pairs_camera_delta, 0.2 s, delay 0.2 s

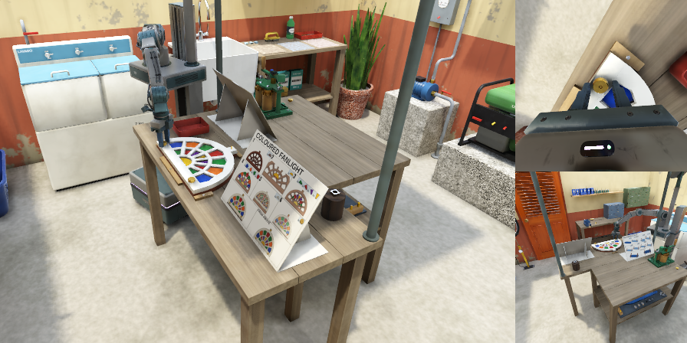R -421 -133 1738, -3 85 53, 35 -48 80, 40. Base. Camera 870, 3 -85 -53

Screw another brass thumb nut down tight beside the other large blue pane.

position x=-2 y=-1 z=+0 rotation rx=+1.4 ry=-48.8 rz=-29.9
